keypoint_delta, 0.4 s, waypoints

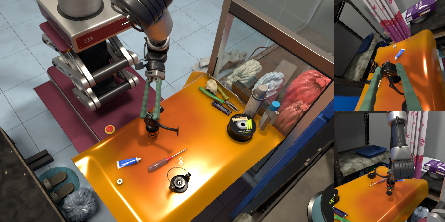R -28 785 536, -9 54 -84, -80 45 38, 41. Camera 909, 3 82 58, 100 -4 0

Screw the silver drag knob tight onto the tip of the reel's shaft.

R454498491583506533589497486
